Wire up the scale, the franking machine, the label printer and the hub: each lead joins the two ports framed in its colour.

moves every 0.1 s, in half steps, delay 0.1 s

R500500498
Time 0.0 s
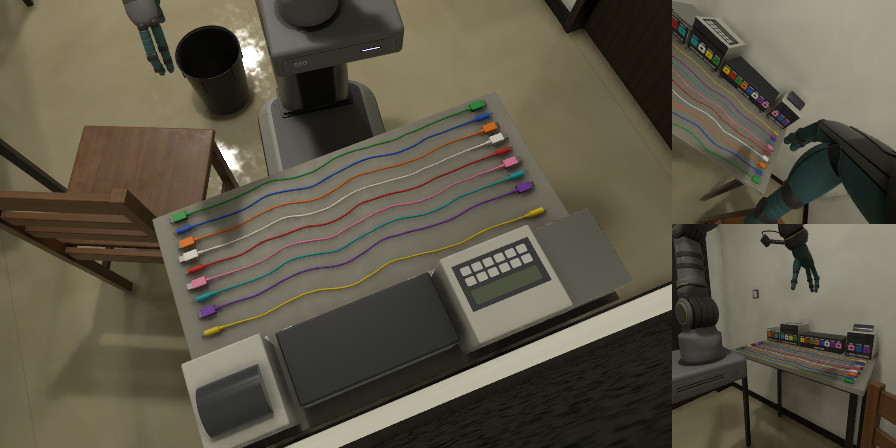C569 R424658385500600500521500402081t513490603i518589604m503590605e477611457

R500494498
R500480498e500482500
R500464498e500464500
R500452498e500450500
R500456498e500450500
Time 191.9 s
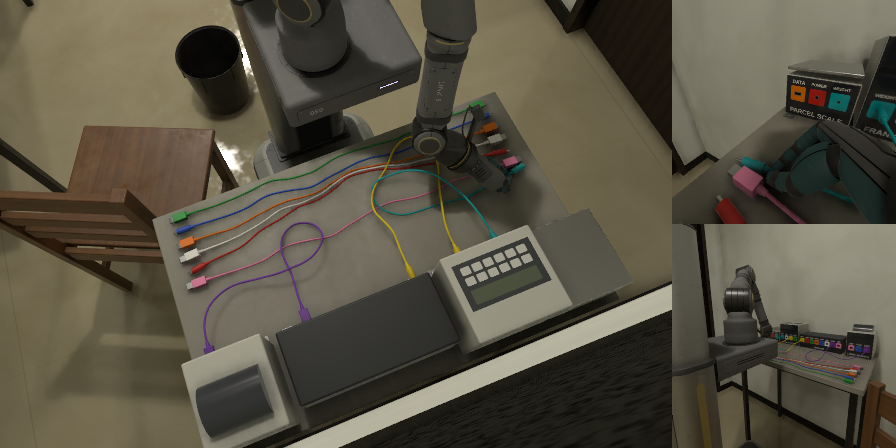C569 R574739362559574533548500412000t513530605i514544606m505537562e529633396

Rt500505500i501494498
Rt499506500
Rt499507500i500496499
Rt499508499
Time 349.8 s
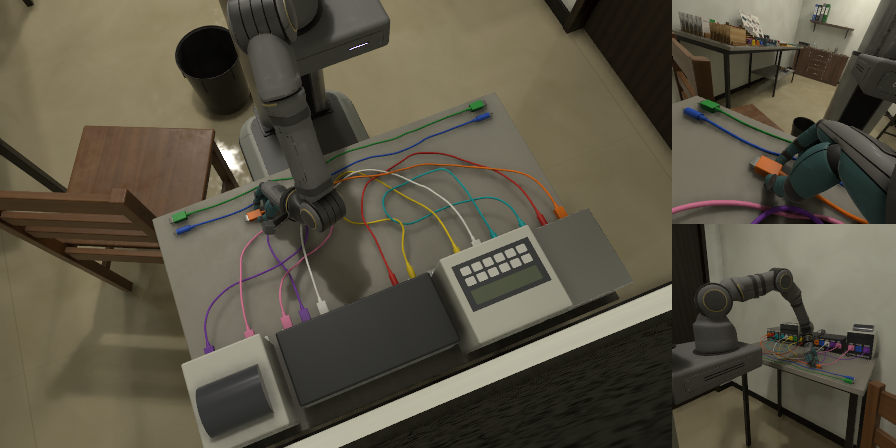C569 R448739344451585480463500593005t514526604i514551605m505537559e465646383

hold
hold
R500490498500496500500t500513496i501488496m500500497
R503476496500492500500t500512497i501489497
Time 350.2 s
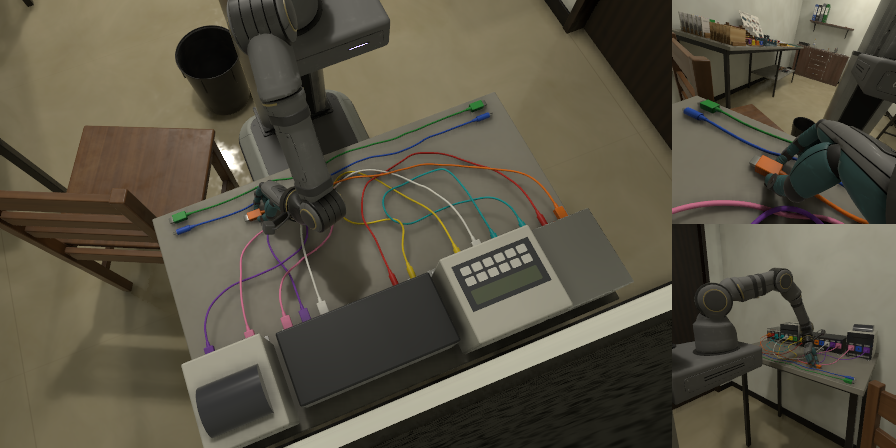C569 R448739344451585480463500593005t513527604i513552604m505537556e465646383

R505456493500484500500t501512496i502488496
R510442489500478500500m500501498
R516432484500470500500
R523430479500462500500
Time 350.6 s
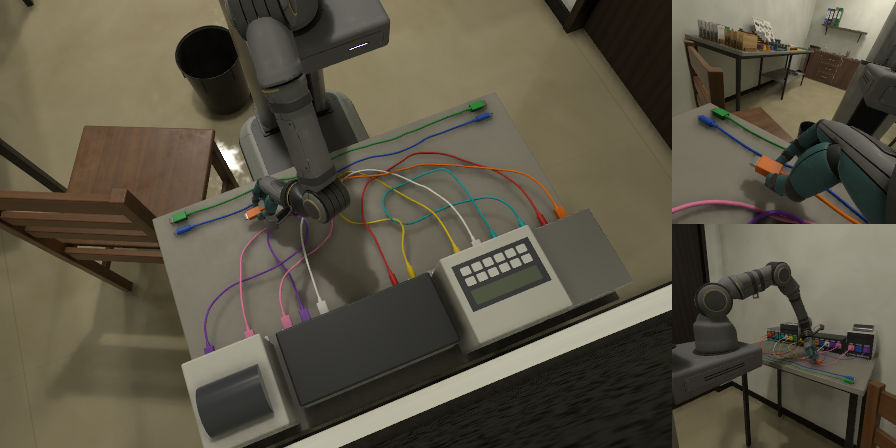C569 R450730343454585474452500588005t513527604i513552605m506537553e466639386

R530440474502458500500
R535458471502458500500
R541478468500458500500
R545492466500456500500
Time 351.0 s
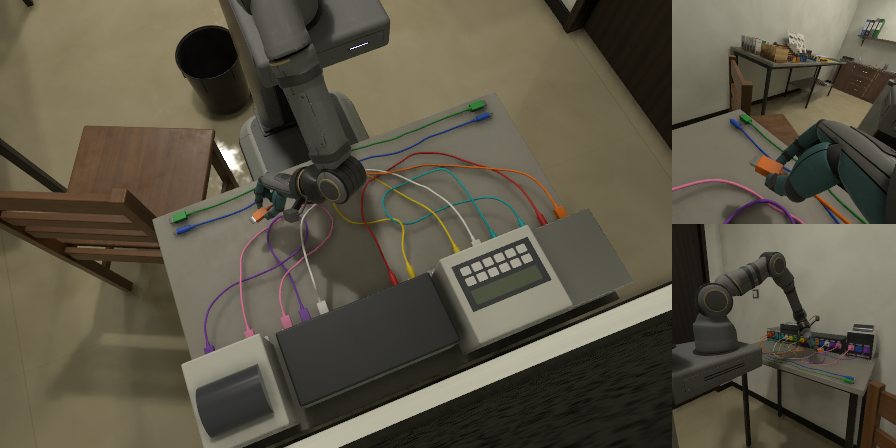C569 R455722338461585465433500575005t513527604i513552605m506538552e468633390

R545498466500456500500
R547502466500456498500
R545502466500458498500
R545502466500458500500
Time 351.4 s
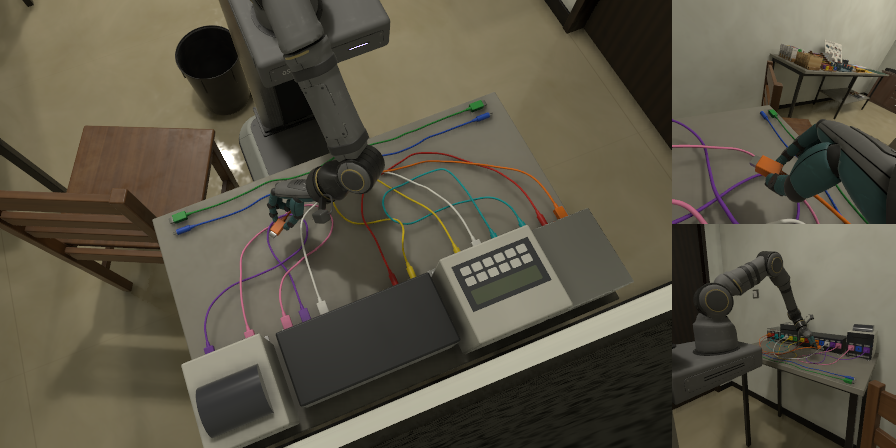C569 R465722331473585455414500551005t513527604i513552605m506538552e471631391

R545502466500456500500
R545504466502456500500
R545502466502456500500
R545502466500458500500
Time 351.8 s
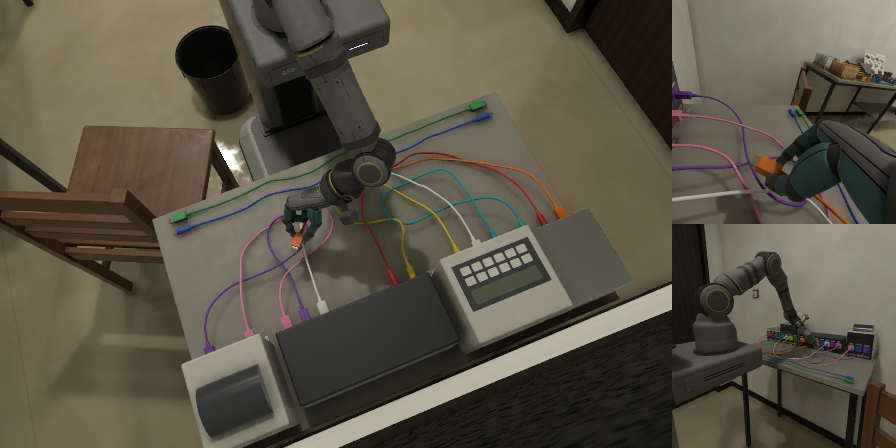C569 R472722325484586451405499530005t513527604i513552605m506538552e473631391

R545502466500458498500
R546502464500456498500
R546502464500456500500
R546502462500456500500
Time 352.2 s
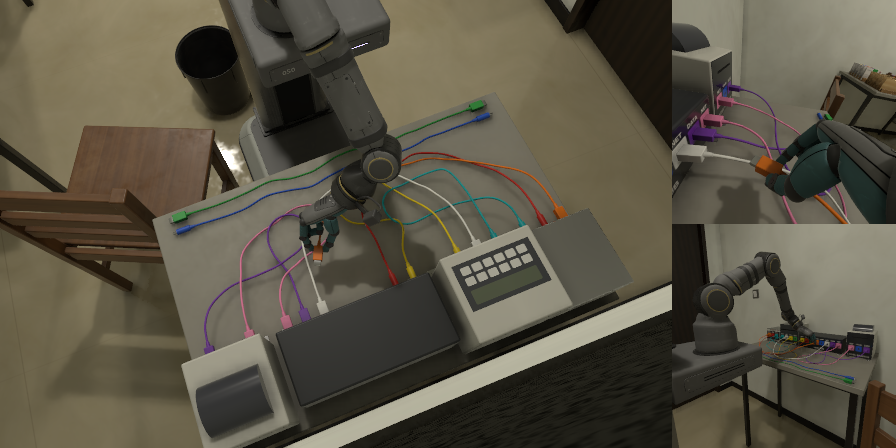C569 R482723318499586449400500501005t513527604i513552605m506538552e475631392

R546508460500458500500i502488496
R545514456500458498500
R540520457500462500500t501513496i502487496
R534520460500468500500t502516494i503484494
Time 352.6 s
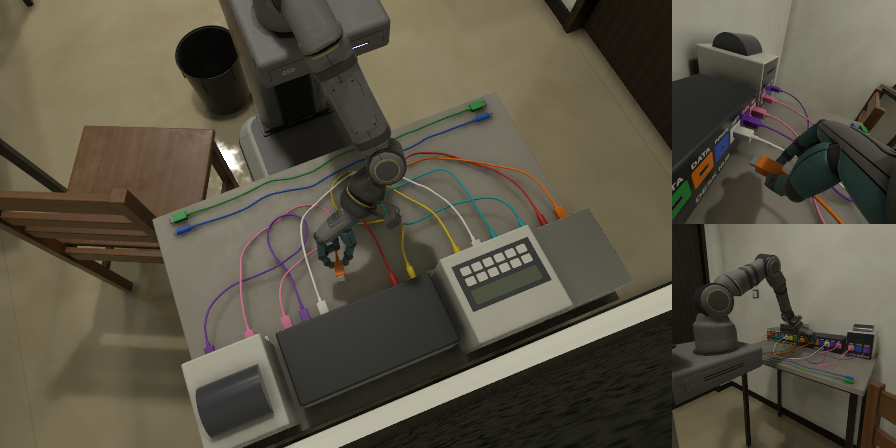C569 R491725311512586451403500475005t513527604i513552605m506538552e476634390

R527518469500476500500t502519492i503481492
R517512478500484498500t502518493i503483493
R510506487t501511497i502488496
hold
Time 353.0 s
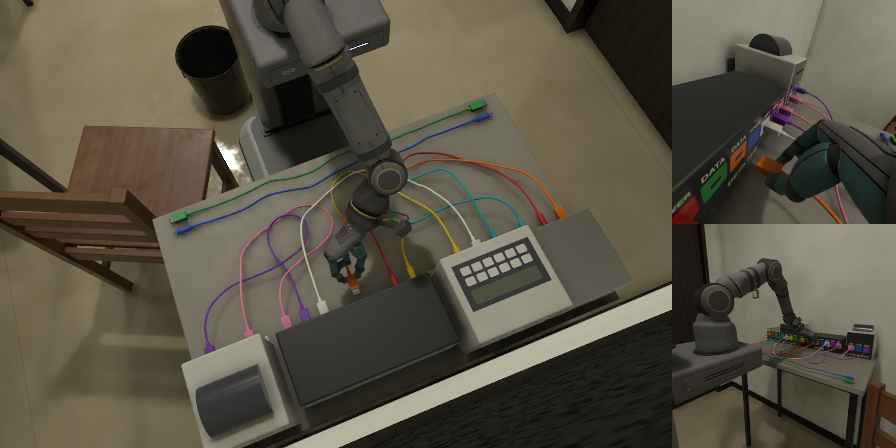C569 R495728307518586453407500464004t513528604i513552605m506538552e476637389

hold
Rt501512496
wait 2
R501500492t501510497i502490497
R504502484
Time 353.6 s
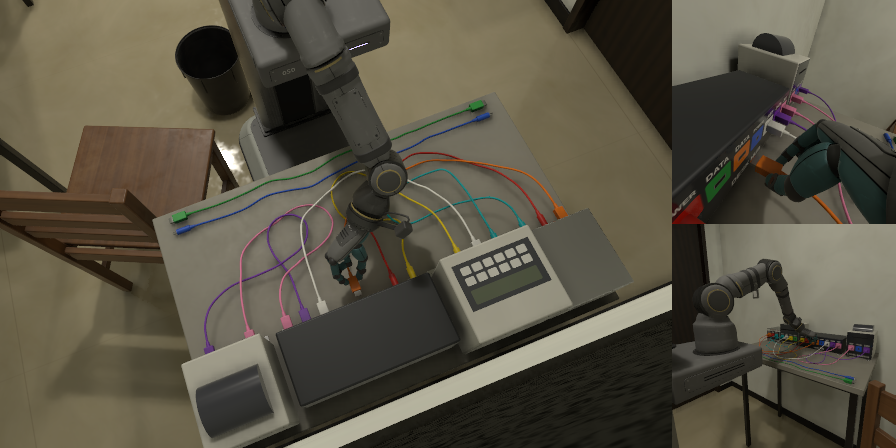C569 R495728306518586453407500464005t513527604i513552605m506538552e476637388

R505502480t501509497i502491497
R504500484i501491497
R504498488
R505498493t501508498
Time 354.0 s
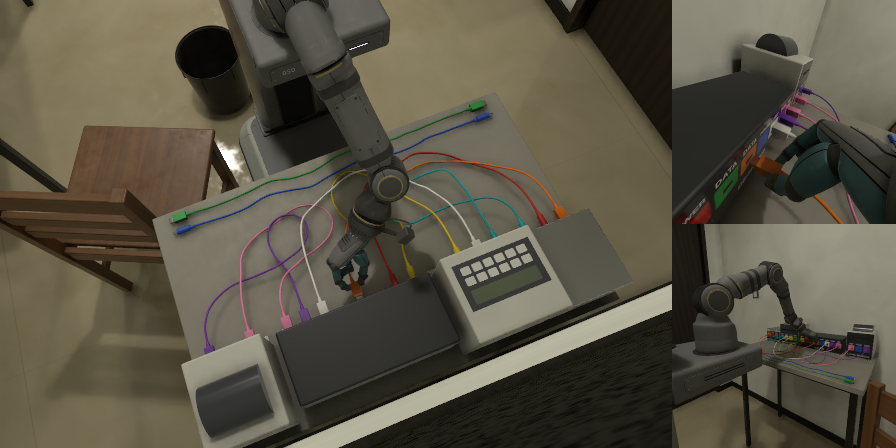C569 R496728304518586453407500464005t513527604i514552605m506538552e477639387

R505498493498506498500
R507500493498510498500
Rt501511497i501490497
R503500496500504500500t502513496i502488496
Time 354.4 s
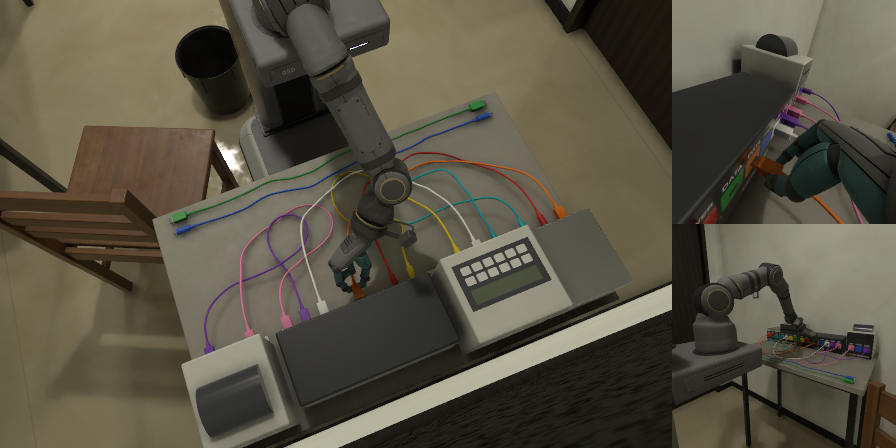C569 R497728303517586452405501468005t512527604i513551605m506538552e478641387

Rt503515495i503486495
Rt503517494i503484494
Rt503518493i503482493
R501500496t504522491i504478490
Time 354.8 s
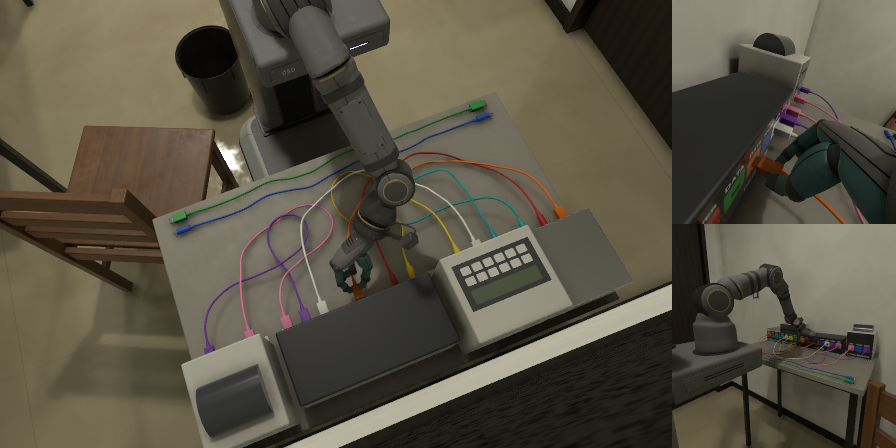C569 R497728303517586452405501469004t512528604i514552605m506538552e478641387

R501502494500502500500t505526488i505474487
hold
R503502494t505527487i506473486
R505500495500502500500
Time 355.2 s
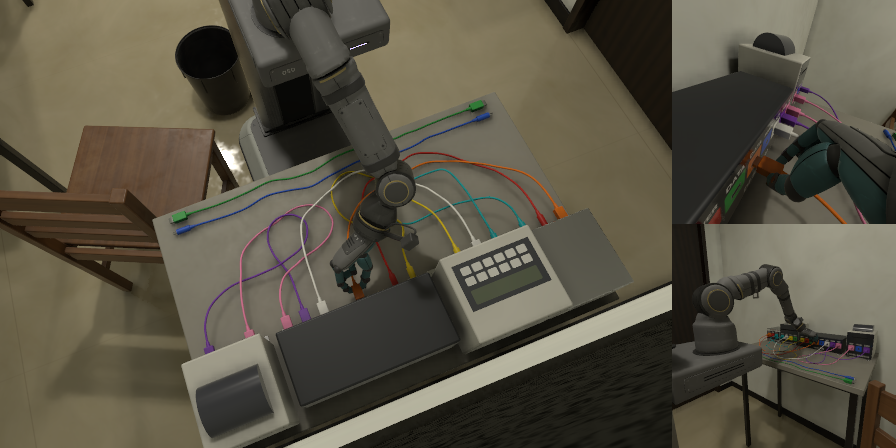C569 R497728302516586452405501469003t512528604i513551605m506538552e478642387

R507498495
R505494495500504500500
R501496492
R499498492
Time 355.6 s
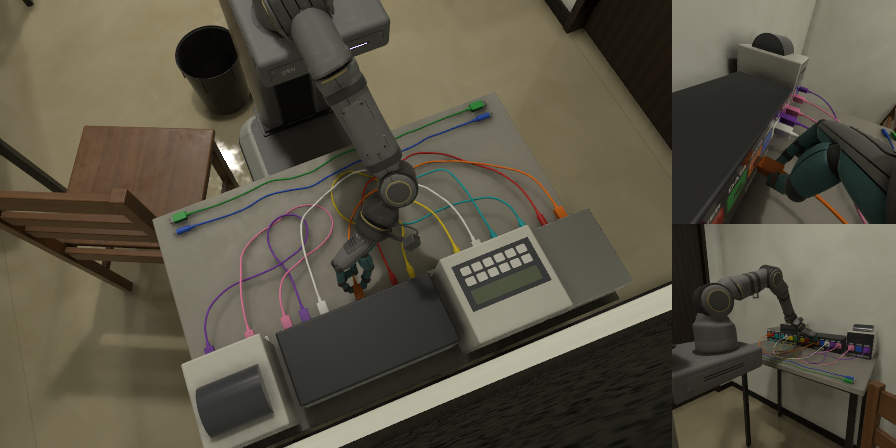C569 R497728302515586451404500471003t512529603i513552605m506538552e479642386

R499502492498502500500
R501504492
R503504492500502500500
hold
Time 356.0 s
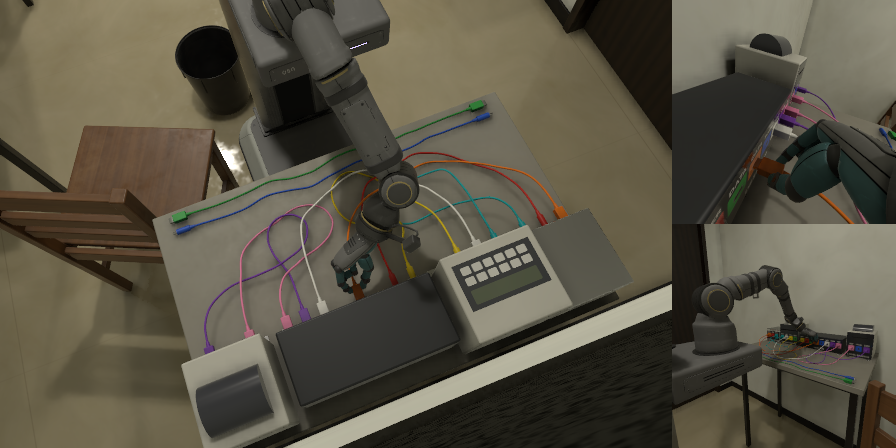C569 R497728302514586451404500472003t511529603i513552605m506538552e479643386

hold
hold
R505500491498496500500t509534480i508465479
R508500487498494500500t509536478i509464477
R510500483498498500500t509536478
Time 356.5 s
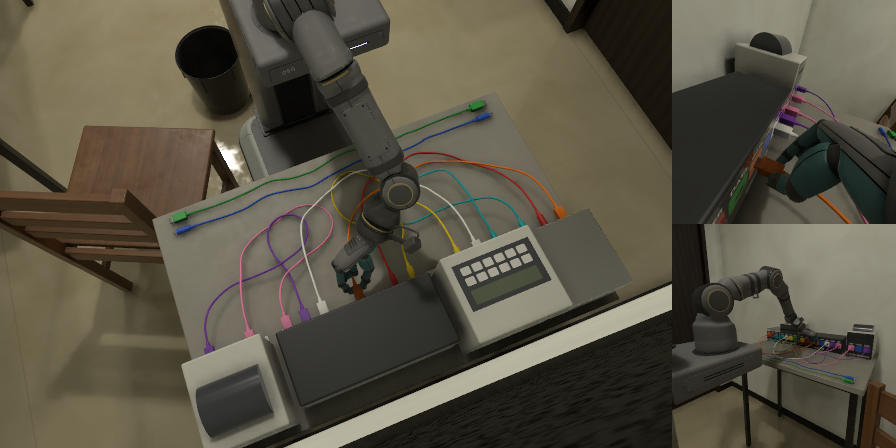C569 R497728302514586451404500472003t511529603i513552605m506538552e479643386

R510500483500504500500i509463476
hold
R508502489
hold
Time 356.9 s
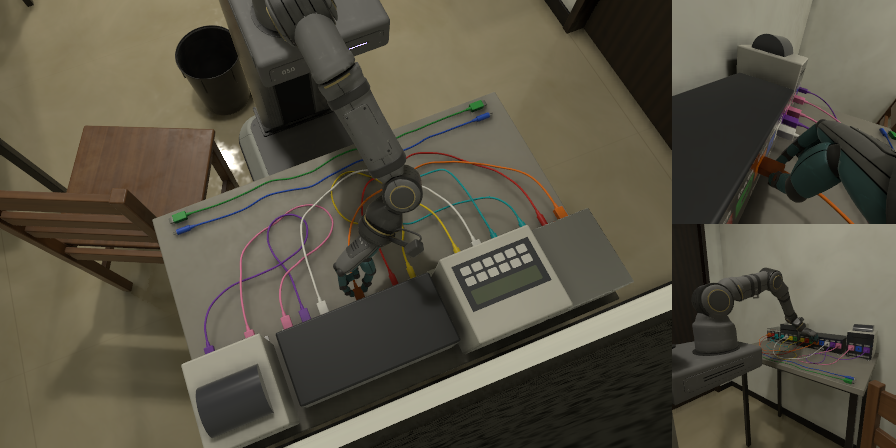C569 R498728301513586451404500474002t511530603i513552605m506538552e480645386

hold
hold
R500502498490494497500t505520492i504479491
R495500505483490493500t500499500i500499500
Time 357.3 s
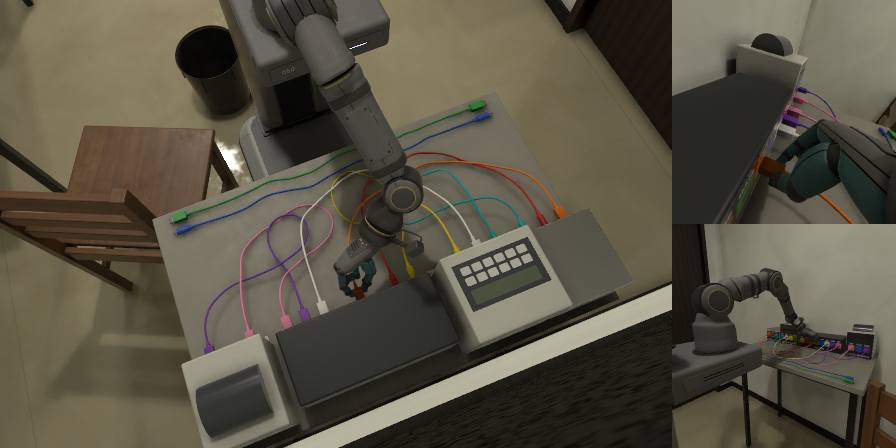C569 R498728301513586451404500474002t510530603i513552605m506538552e480645386

R492498513477486493500i500501500
R493492517477486493500i500499500
R500484528483482493500i500499500
R508476540490476497500
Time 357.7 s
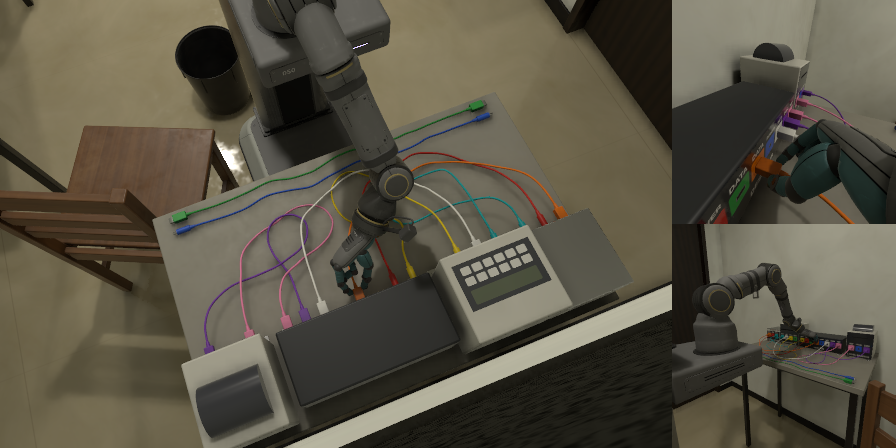C569 R498727303522577441406500465006t511528603i512556606m506538552e479638389

R523470554498468498500
R531470565500462500500t500498500i500498499m500500501
R540478574500458500500t501497501i500498500m500500502
R545486581500458500500i500499500m500500505
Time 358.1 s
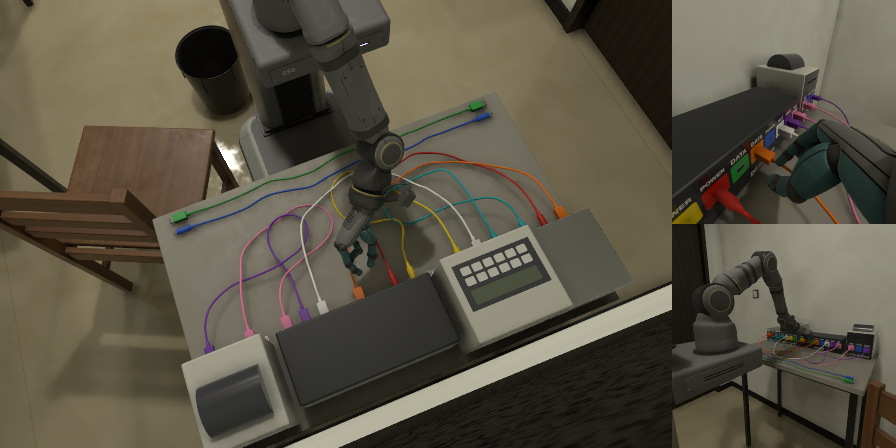C569 R502722312533576445415500448005t511528603i513553605m506537553e478630393

R551492584500458498500t502498501m500498505
R555494585500456498500m500499506
R555496583500456498500
R555498583500456498500m500501504
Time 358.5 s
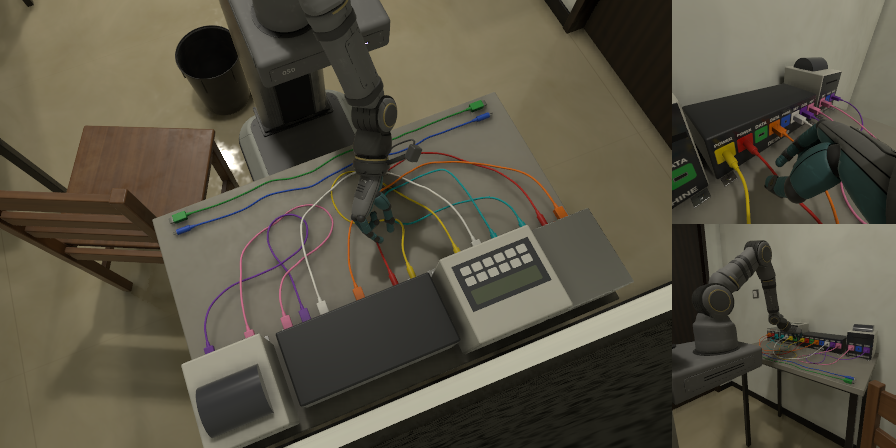C569 R512721327547576455431500428006t512525604i513553605m506536559e477622400

R555498583500456500500m500500502
R555496583500456500500
R555496583500458498500
R557496583500458498500
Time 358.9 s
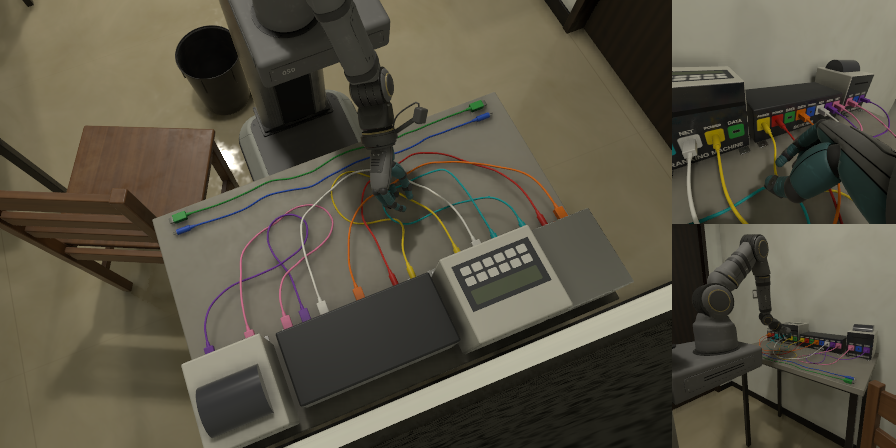C569 R522720343557576469453499412006t513525604i513553605m506536562e476618404

R557498583500456498500
R557498583500456498500
R557502583500456498500
R557506583500456498500
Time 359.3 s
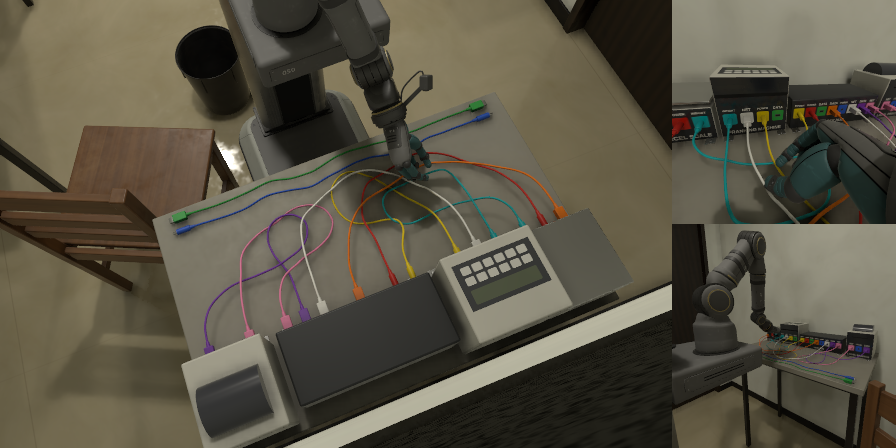C569 R532720358564575485477500403006t513525604i513553605m506536562e476616406

R559512583500456498500e502510488
R558518585500456498500e507516481
R559524583500456498500e514524476
R559528583500458498500e520530473
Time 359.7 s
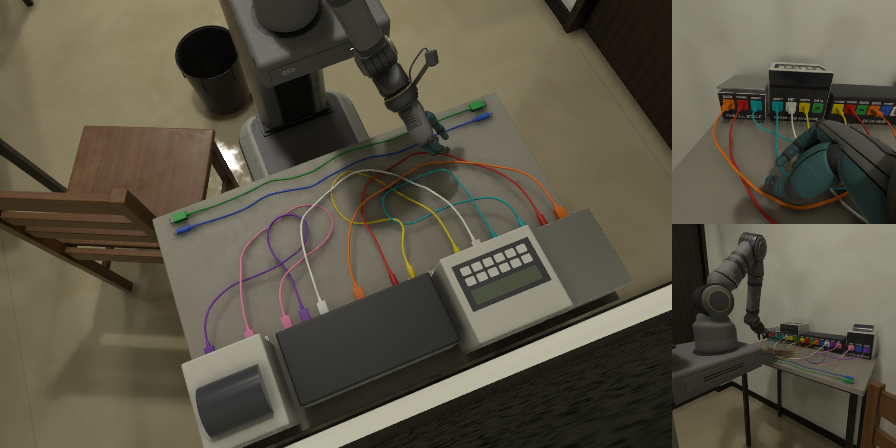C569 R544723376566575504507499400006t513525604i513553605m506536562e477619404

R557532579500460498500
R550532572500464498500
R542530559500470500500
R530524543502478500500
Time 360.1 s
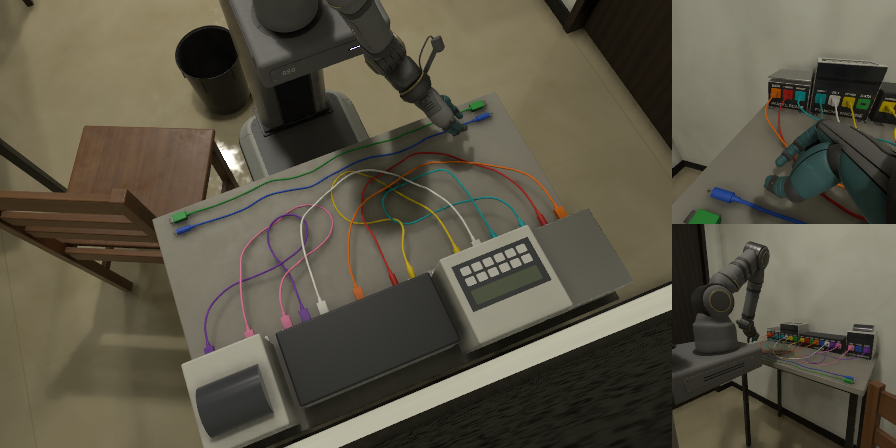C569 R553728388564574518528499404006t513525604i513553605m506536562e481623400

R519514525502486500500
R506506511
hold
hold
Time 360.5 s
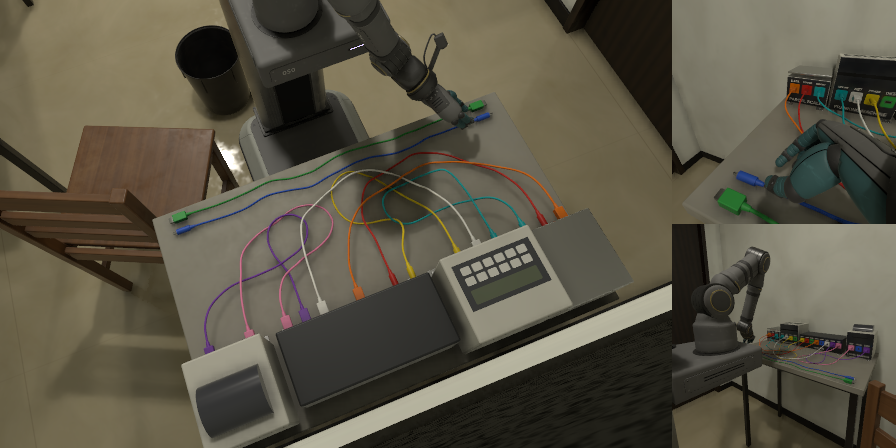C569 R556731393562574524535500406006t513525604i513553605m506536562e483627398

hold
hold
hold
R498498498
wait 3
R512506502
R525514506
R539522512
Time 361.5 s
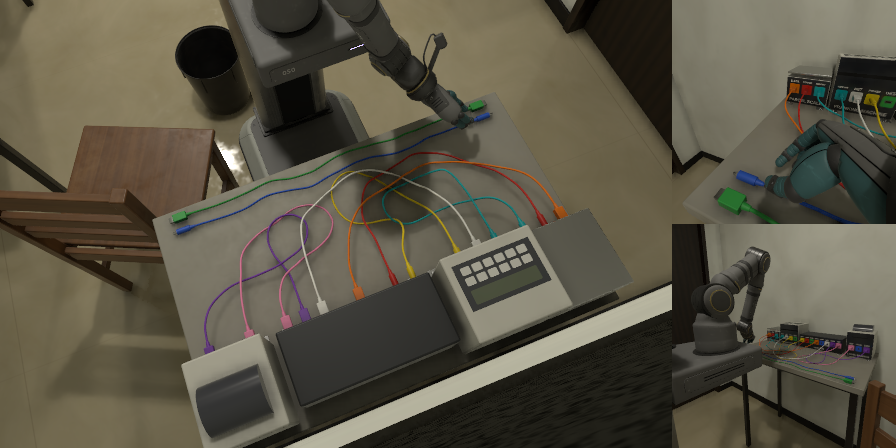C569 R556731393563574524535500406006t513525604i513553605m506536562e484627398

R540528514
R531532510
R517532507
R508526501
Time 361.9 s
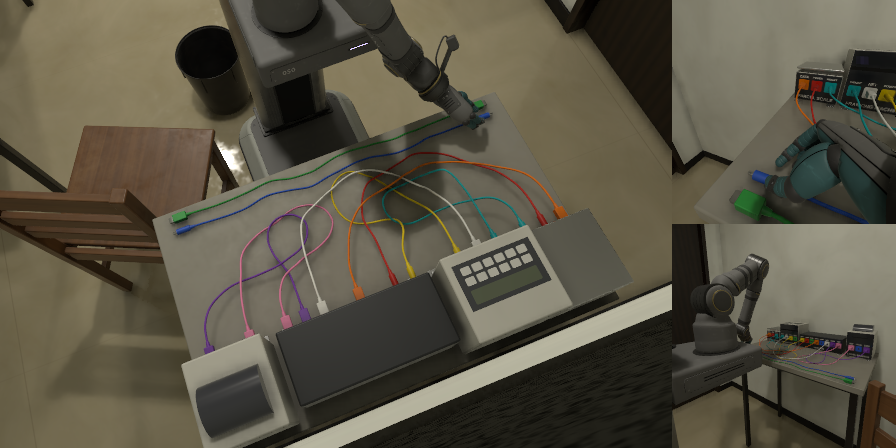C569 R563736396562574524535500406006t513525604i513553605m506536562e491634396

R502518500
hold
hold
hold
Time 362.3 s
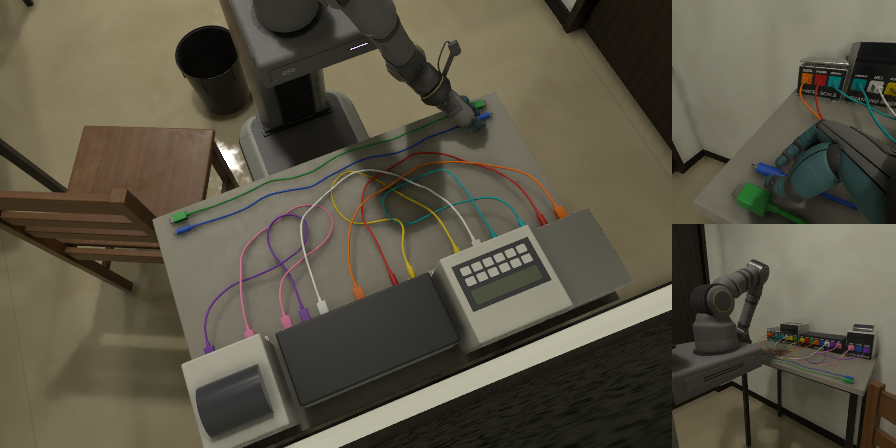C569 R564739396563574524535500406006t513525604i513553605m506536562e492636395

Rt500504500i501495500
hold
Ri500494500
Rt499499500
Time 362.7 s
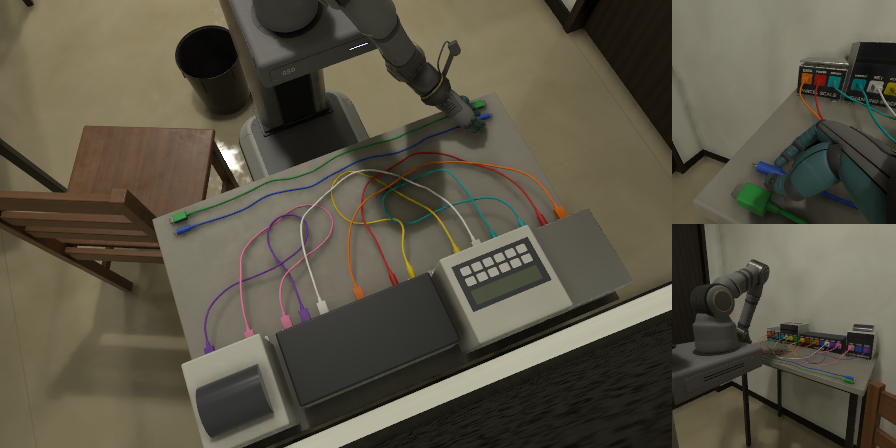C569 R564739396563574523535500406003t514528604i514550606m506536562e492636395

Rt500503499i501495498
Rt500508497i501492496m500500498
Ri501493497m500500497
Rt500509498
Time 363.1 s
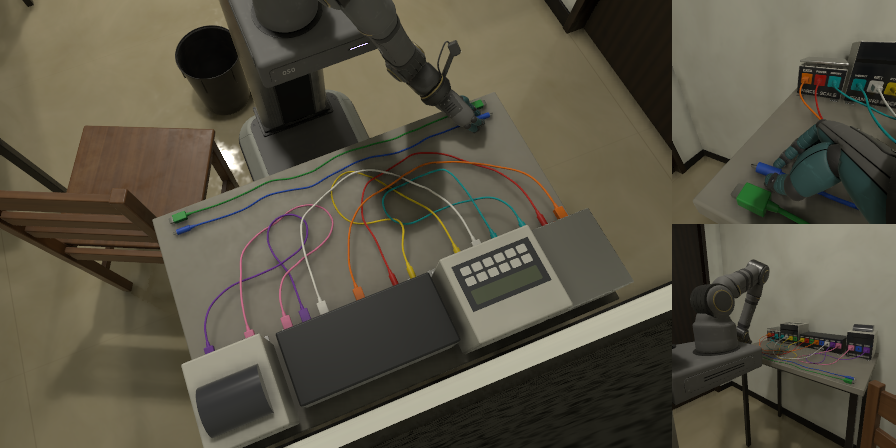C569 R564739396563574524535500406002t514527604i514547605m506536561e492636395

Rt500505499i501496499m500500497
Rt499504499
Rt499506499m500500497
Rt499504499i500496499m500501498
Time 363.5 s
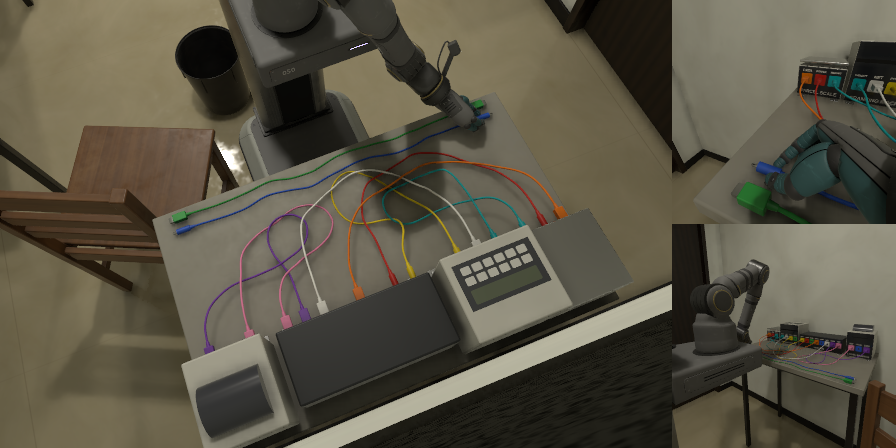C569 R564739396562574524535500406002t514528604i514548605m506536557e492636395

R500496498t499505499
R498490498i500494498
R495480505i501495499
R491472521t501504499i501496499
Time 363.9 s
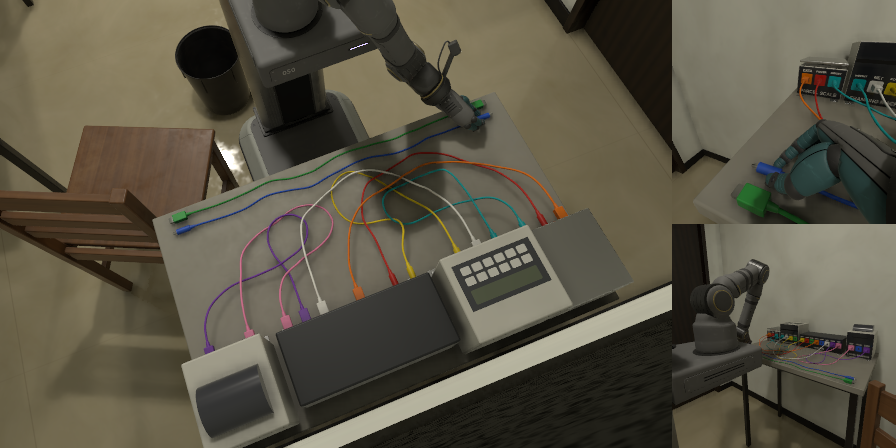C569 R564739396562574524535500406002t513528604i513548605m506537556e491635396

R487474533t501504499m500500501
R487482534
R490492525
R494498513
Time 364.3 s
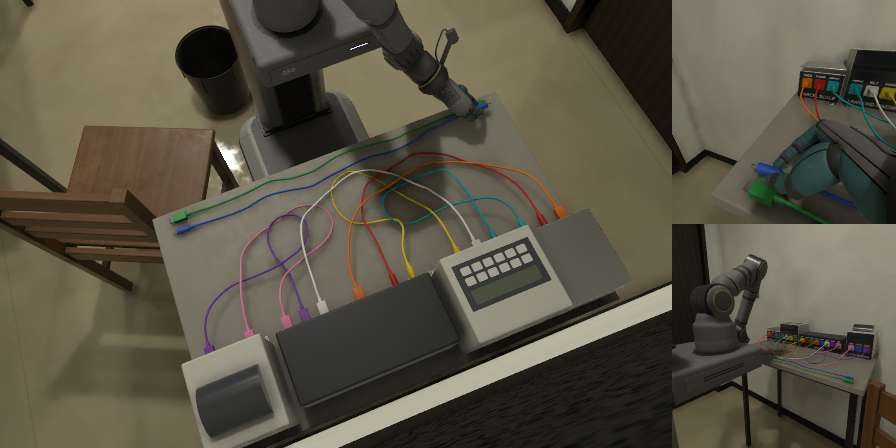C569 R562735401562574523535500406002t513528604i514548606m506537556e491631398

hold
hold
hold
R497502504
R495506505
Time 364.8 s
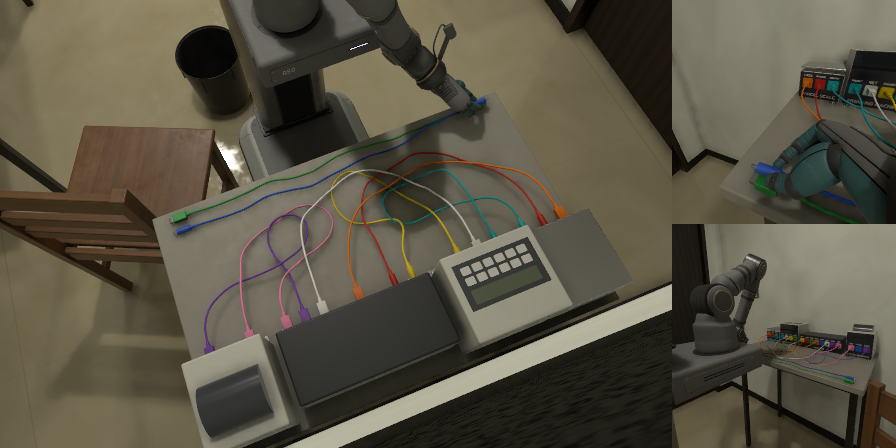C569 R562735402562574524535500406002t513528604i514548606m506537557e491631398

R495510505
R498512502
R500512500
R500512500
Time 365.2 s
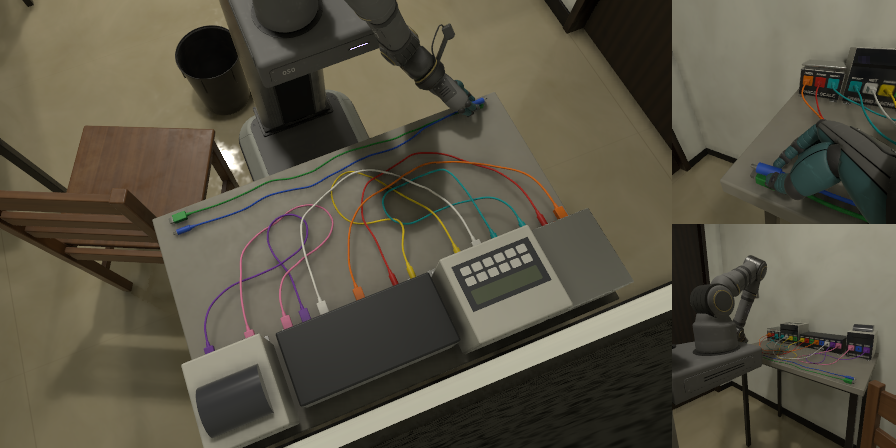C569 R561736403563574524535500406002t513528604i514548606m506537557e492633397

hold
hold
hold
R501494490500504500500t499506498i500495498m500500501
